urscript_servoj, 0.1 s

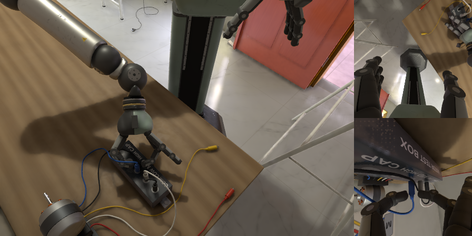R joints 71 66 -102 124 -9 -54 9, 594 -241 68, 82 6 -57, -8 100 -2, 17, tips 0 -19 129, 23 103 129, 0 17 130, -23 103 129. L joints 145 18 -108 112 -71 48 -86, 409 43 346, 0 0 -100, 0 -100 0, 126, tips 0 76 145, 23 -74 147, 0 -74 147, -23 -74 147. Torso joints 686. Base. Camera 878 -200 634, -61 10 -78, 7 100 7
servoj([1.2423, 1.1432, -1.7750, 2.1665, -0.1486, -0.9472, 0.1521]) # right
rq_move(220) # right
set_thumb([0.000, -0.019, 0.129]) # right
set_index([0.023, 0.103, 0.129]) # right
set_middle([0.000, 0.017, 0.130]) # right
set_ring([-0.023, 0.103, 0.129]) # right
servoj([2.5231, 0.3220, -1.8776, 1.9537, -1.2317, 0.8372, -1.5044]) # left
rq_move(0) # left
set_thumb([0.000, 0.076, 0.145]) # left
set_index([0.023, -0.074, 0.147]) # left
set_middle([0.000, -0.074, 0.147]) # left
set_ring([-0.023, -0.074, 0.147]) # left
set_torso([0.686])
set_base([0.000, 0.000, 0.0000])

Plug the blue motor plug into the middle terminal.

servoj([1.2446, 1.1447, -1.7722, 2.1653, -0.1559, -0.9439, 0.1568]) # right
rq_move(229) # right
set_thumb([0.000, -0.015, 0.129]) # right
set_middle([0.000, 0.014, 0.130]) # right
set_base([0.000, 0.000, 0.0005])
